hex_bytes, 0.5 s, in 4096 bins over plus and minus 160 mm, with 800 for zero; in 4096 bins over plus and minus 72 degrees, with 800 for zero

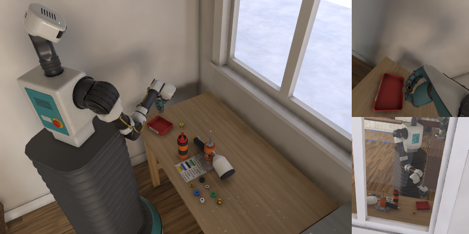R -147 1056 1266, 0 100 -1, -45 0 89, 17, tips 15 30 124, 24 63 126, 6 62 125, -10 43 56, -22 41 51. Base. Camera 1213, -3 66 75, 100 5 0

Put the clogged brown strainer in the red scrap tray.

87E884C2780280574AF938008008008008008008017EE7FB800800800800800800800800800
